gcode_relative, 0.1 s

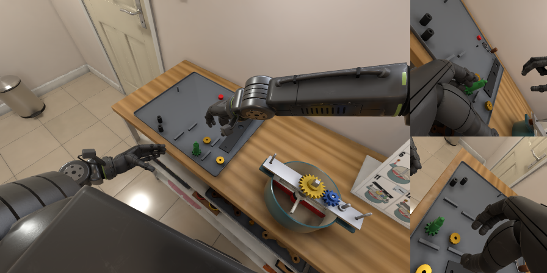R 441 136 166, 0 -1 -100, 44 90 -1, 36, tips 12 15 104, 20 63 105, 5 64 105, -8 34 56, -17 33 50. L 299 266 126, 29 -96 -3, -89 -29 36, 81, tips 13 10 103, 18 -89 104, 3 -90 105, -11 -90 102, -24 -88 86. Base. Camera 119 32 588, 54 24 -81, 41 -91 0

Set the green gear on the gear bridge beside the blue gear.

T1 G91 G1 X-3.2 Y9.5 Z-4.3 A-0.1 B0.1 C4.1 S35.5
